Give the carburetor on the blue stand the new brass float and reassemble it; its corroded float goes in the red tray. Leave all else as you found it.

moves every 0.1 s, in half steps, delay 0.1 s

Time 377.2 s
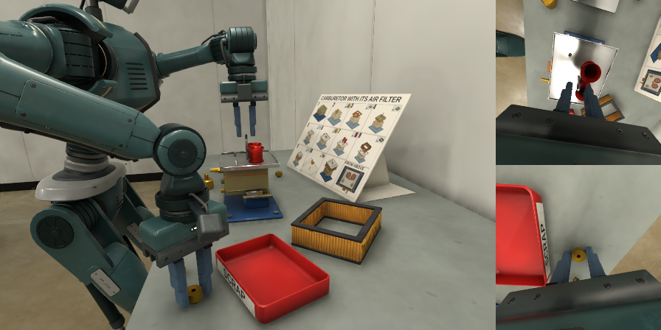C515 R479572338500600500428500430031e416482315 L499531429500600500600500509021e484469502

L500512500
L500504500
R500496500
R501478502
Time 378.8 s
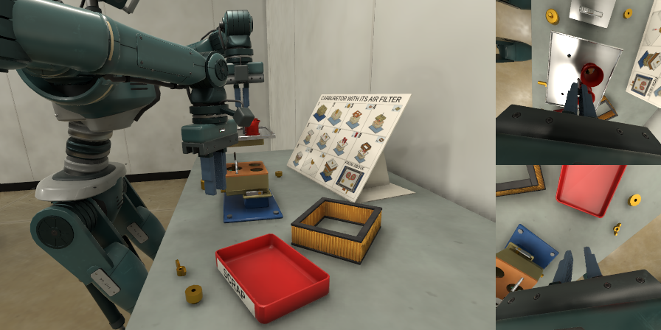C515 R485545382500600500452500412022e444481320 L497518439500600500600500509005e483461513

R515460607500476500500e606466563 L479496607
R513470608501478502500e600478575 L480496605
R513478611501480502500e595482585 L481496606
R515490609502480499500e585484591 L481496606
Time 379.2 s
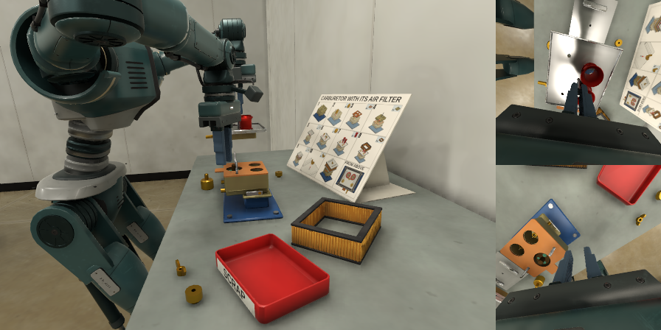C515 R488537408500600500469500405022e472474338 L493517464500600500600500509005e475460540

R512500604502480499500 L479494607
R507514569502486499500 L478494603
R504524533 L480496605
R502522512 L481496603
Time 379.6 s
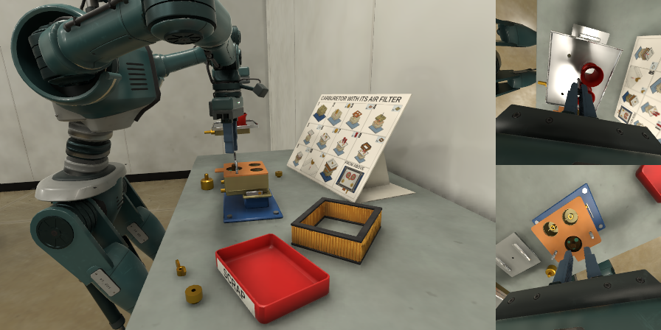C515 R491538426500600500480500402022e483473352 L488517486500600499600500509005e462463560

R499514506 L480496605
R500508503500500500500 L481494603e412514567
L481494606e407518560
R500502500 L481494603e407524553
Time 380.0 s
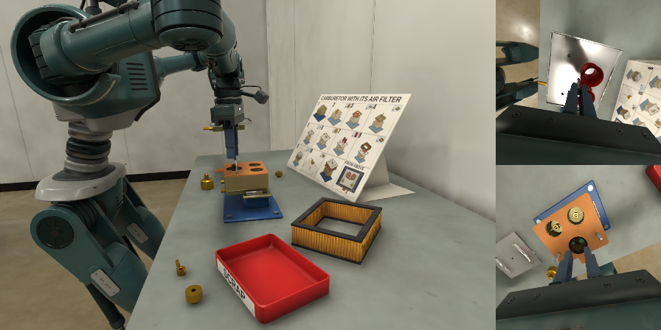C515 R491541427500600500480500402022e484474353 L484517509500600500600500508005e443468574

L480496599e411524542
L486496581e428516528
L489496556
L496494527
